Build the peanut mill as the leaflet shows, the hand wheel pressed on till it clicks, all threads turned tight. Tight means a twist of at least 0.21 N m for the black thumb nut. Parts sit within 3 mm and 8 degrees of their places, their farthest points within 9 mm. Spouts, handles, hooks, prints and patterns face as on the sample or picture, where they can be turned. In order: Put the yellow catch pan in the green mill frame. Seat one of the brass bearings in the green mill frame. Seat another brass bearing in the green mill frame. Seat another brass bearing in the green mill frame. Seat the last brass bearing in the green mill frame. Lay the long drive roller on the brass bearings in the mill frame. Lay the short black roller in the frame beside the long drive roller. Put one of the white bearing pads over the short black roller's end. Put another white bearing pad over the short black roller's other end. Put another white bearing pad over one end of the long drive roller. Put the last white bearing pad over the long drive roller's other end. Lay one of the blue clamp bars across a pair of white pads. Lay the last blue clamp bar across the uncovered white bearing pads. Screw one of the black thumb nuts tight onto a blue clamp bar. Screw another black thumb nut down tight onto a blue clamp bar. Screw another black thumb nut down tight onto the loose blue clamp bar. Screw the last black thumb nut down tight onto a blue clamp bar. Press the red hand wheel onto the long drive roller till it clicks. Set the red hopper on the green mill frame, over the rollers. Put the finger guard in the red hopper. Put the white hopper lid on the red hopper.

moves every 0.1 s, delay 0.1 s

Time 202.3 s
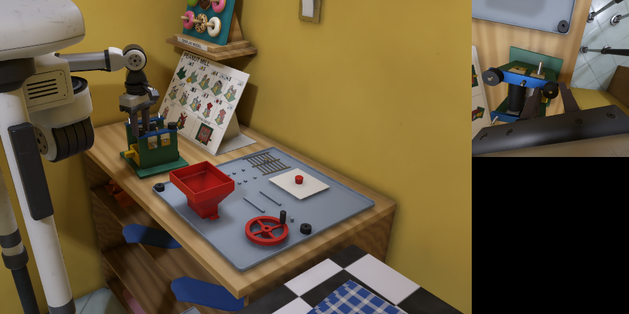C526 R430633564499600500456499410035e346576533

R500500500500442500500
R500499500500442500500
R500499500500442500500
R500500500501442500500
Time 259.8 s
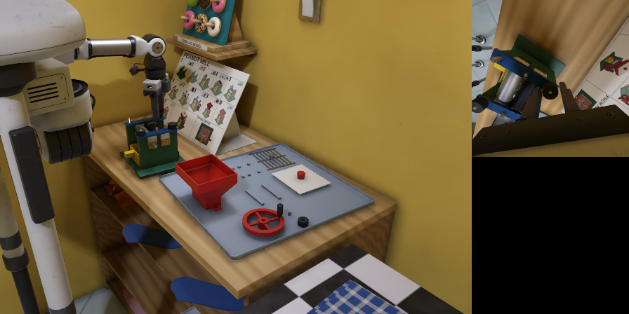C526 R438633601500600500513500599035e367568546

R500499500500464500500
R500498500499489500500
R500498501500520500500
R500500500500544500500
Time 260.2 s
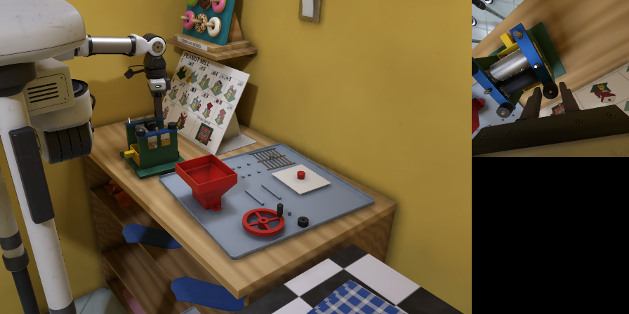C526 R438632601500600499475501597035e368564545

R500501500500556500500
R500501500500558500500e497515503
R500501500500558500500
R500501500500558500500
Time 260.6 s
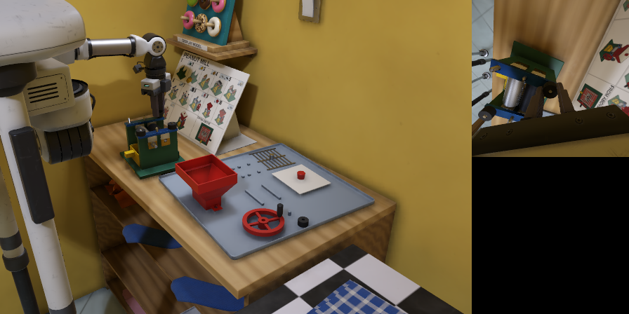C526 R438632601500600499549501587025e367568546

R500501500500559500504
R500501500500559500500
R500501500500558500500
R500501500500558500500
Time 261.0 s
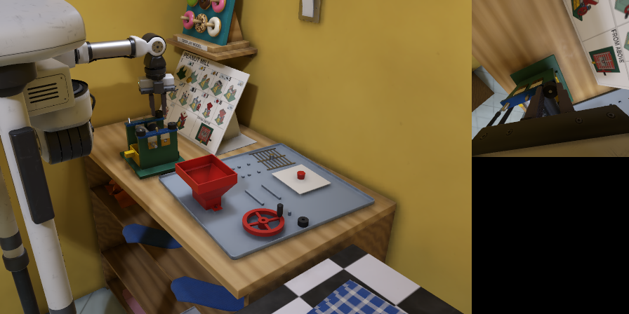C526 R438632601500600499597501523025e366573547

R500501500500558500500
R500501500500558500500
R500501500500559500500
R500501500500559500500
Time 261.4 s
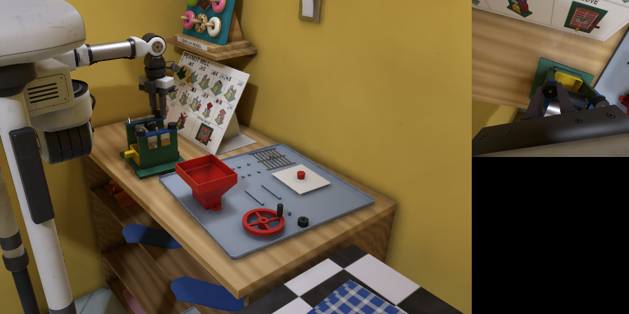C526 R438632601500600499583500445025e366576547

R500501500500558500500
R500501500500558500500
R500501500500558500500
R500501500500559500500
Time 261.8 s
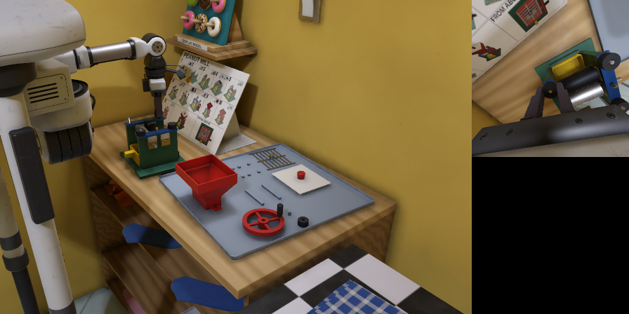C526 R438632601499600499516499401025e366579548

R500501500500559500500
R500501500500558500500
R500501500500558500500e498509500
R500501500500558500500
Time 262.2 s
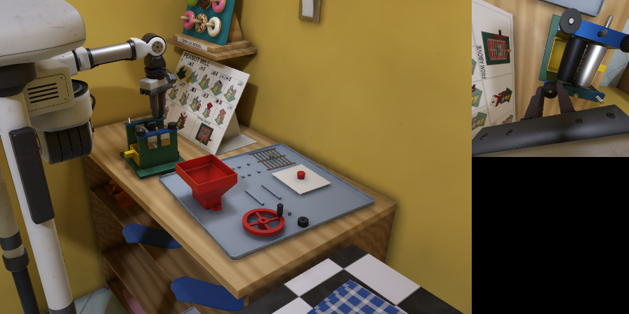C526 R438632601499600499439499421025e366581548

R500501500500559500500
R500501500500559500500
R500501500500558500500
R500501500500558500510
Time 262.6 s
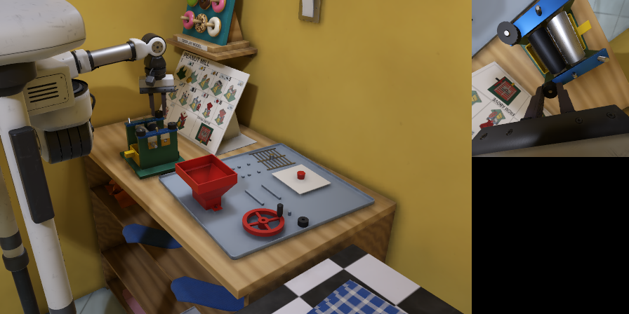C526 R438632601499600499400499491025e366583548

R500501500500558500500
R500501500500555500500
R500501500500536500500
hold
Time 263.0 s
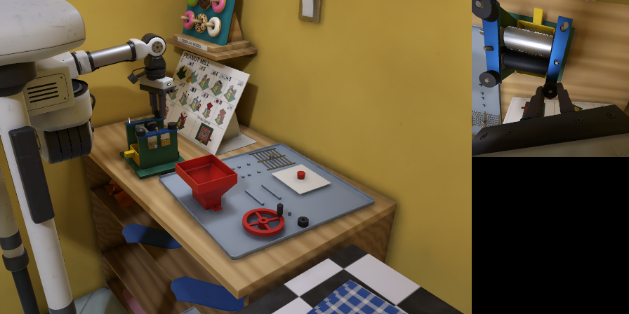C526 R438632601499600499423500563032e366584549

hold
R500500500500500500500
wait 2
R500500500500477500500
R500500500500454500500
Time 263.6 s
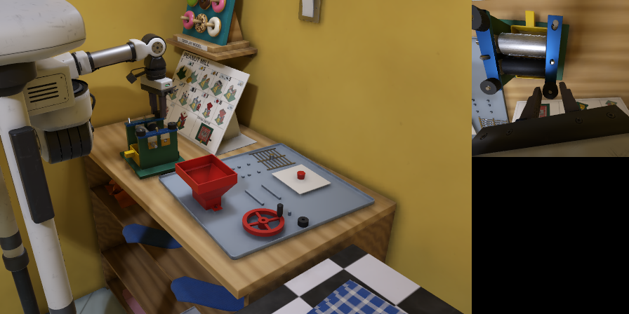C526 R438633601499600499425500566035e366585549

R500500500500442500500e500499500
R500500500500442500500
R500500500500442500500
R500500500500442500500
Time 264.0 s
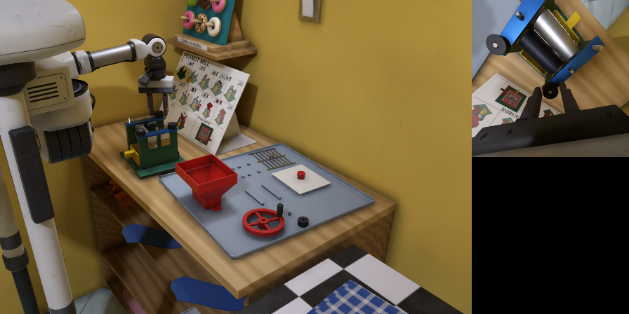C526 R438633601499600499400499493035e366584549

R500499500500442500500
R500499500500442500500
R500500500500442500500
R500501500500441500500
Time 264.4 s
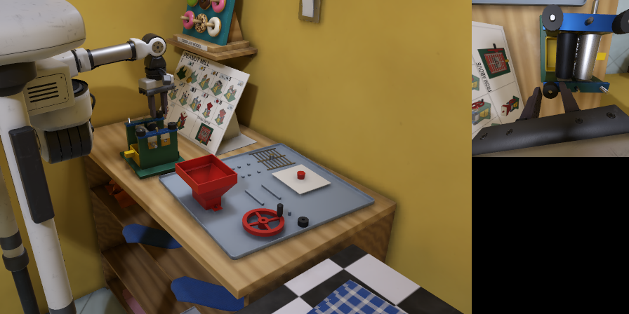C526 R438632601499600499437499422035e366582548

R500500500500441500500
R500500500500442500500
R500500500500442500500
R500500500500442500500e498497498
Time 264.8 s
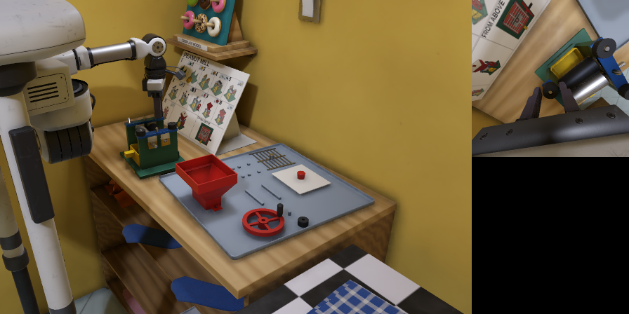C526 R438633601499600499514499401035e366579548

R500500500500442500500
R500500500500442500500
R500500500501442500500
R500500500501441500500
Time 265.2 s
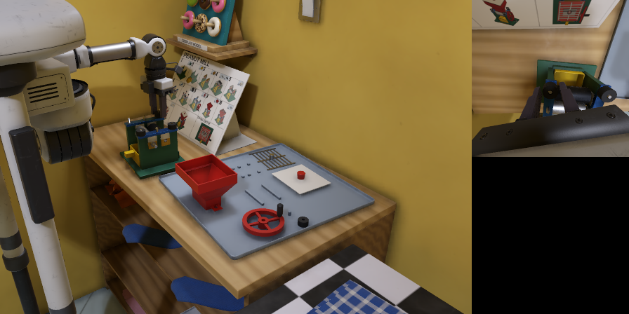C526 R438633601500600499582500443035e366577548

R500500500500441500500
R500500500500442500500
R500500500500442500500
R500499500500442500500
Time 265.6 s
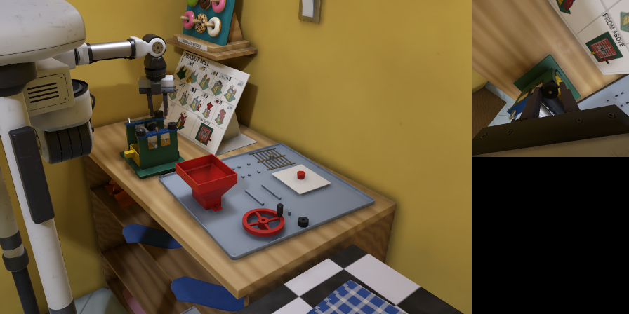C526 R438633601499600500598501521035e366574547

R499500500500442500500e501494499
R500500500500442500500
R500500500500442500500
R500499500500442500483
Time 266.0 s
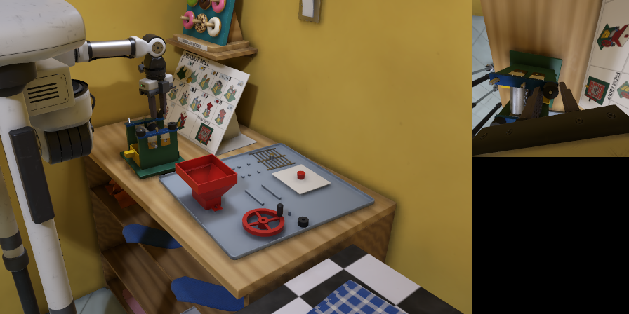C526 R438633601499600499551501586035e366571546

R500500500500442500500
R500500500500445500500
R500500500500464500500
R500500500500489500500
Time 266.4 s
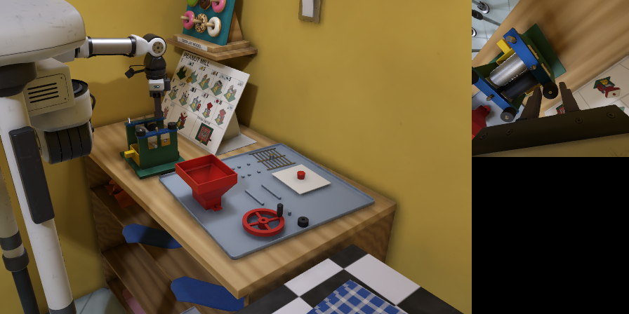C526 R438633601499600499476500597033e368566546

R500500500500520500500
R500500500500544500500
R500500500500556500500
R500500500500558500504e497515503
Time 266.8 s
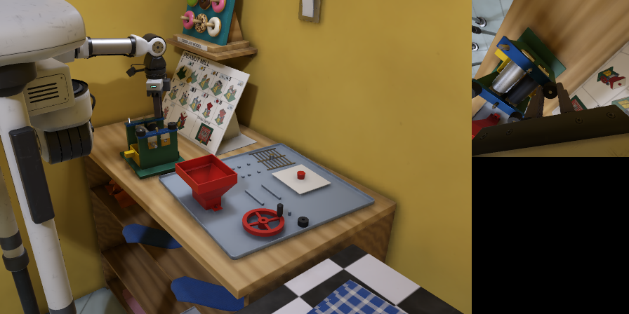C526 R438632601499600499511501599025e367567546

R500500500500558500500
R500500500500559500500
R500500500500559500500
R500500500500558500500
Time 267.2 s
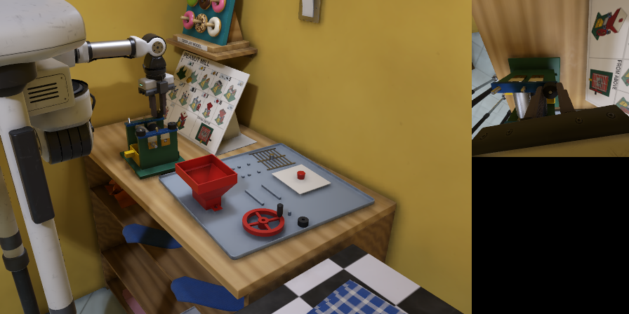C526 R438633601499600500580501560025e366572547

R500501499500558500500
R500501499500558500500
R500501499499559500500
R500501499499559500500
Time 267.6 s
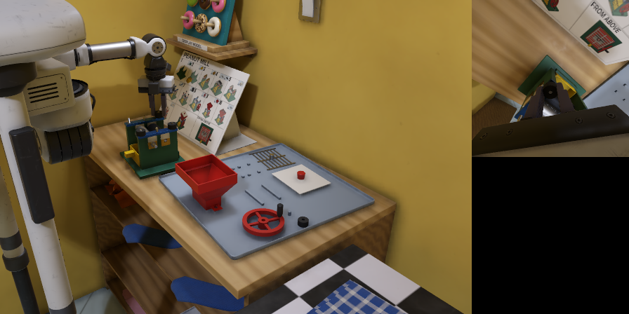C526 R438633601499600500598501482025e366575547

R500501499500558500500
R500501499500558500500
R500501500500558500500
R499501500500559500500
